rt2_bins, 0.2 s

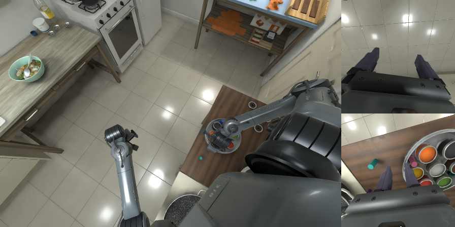R 108 -290 98, 0 0 -100, 20 -98 0, 34. L 462 33 149, 0 0 -100, 0 100 0, 94. Base. Camera 199 -40 940, 25 -26 -93, -72 -69 0

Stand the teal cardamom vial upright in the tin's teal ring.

0 123 165 127 128 128 128 164 128 128 128 128 128 128 0 128 128 128
